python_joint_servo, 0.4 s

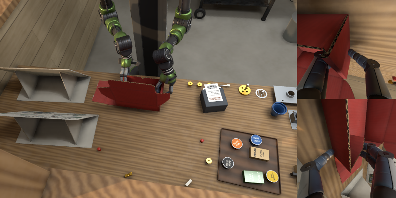R joints -26 -13 121 -1 -107 30, 438 -101 43, 67 -5 -74, 74 -6 67, 61, tips 0 -40 145, 12 38 147, -12 38 146. L joints -18 -6 112 -32 -84 -77, 514 119 32, 41 -27 -87, 25 95 -18, 4, tips 0 11 145, 12 -10 147, -12 -9 146. Torso joints 677. Base. Camera 1144 141 1057, -50 -8 -86, -8 100 -4
right.servo_j([-0.458, -0.227, 2.117, -0.020, -1.859, 0.529])
right.gripper.move(0.061)
right.move_thumb(0.000, -0.040, 0.145)
right.move_index(0.012, 0.038, 0.147)
right.move_middle(-0.012, 0.038, 0.146)
left.servo_j([-0.322, -0.100, 1.947, -0.565, -1.468, -1.342])
left.gripper.move(0.004)
left.move_thumb(0.000, 0.011, 0.145)
left.move_index(0.012, -0.010, 0.147)
left.move_middle(-0.012, -0.009, 0.146)
torso.move(0.677)
base.move(0.000, 0.000, 0.000)

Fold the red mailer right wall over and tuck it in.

right.servo_j([-0.459, -0.227, 2.118, -0.021, -1.859, 0.529])
right.gripper.move(0.058)
right.move_thumb(0.000, -0.039, 0.145)
right.move_index(0.012, 0.037, 0.147)
right.move_middle(-0.012, 0.032, 0.146)
left.servo_j([-0.325, -0.105, 1.956, -0.565, -1.471, -1.343])
left.gripper.move(0.000)
left.move_thumb(0.000, -0.012, 0.133)
left.move_index(0.012, 0.009, 0.138)
left.move_middle(-0.012, 0.007, 0.138)
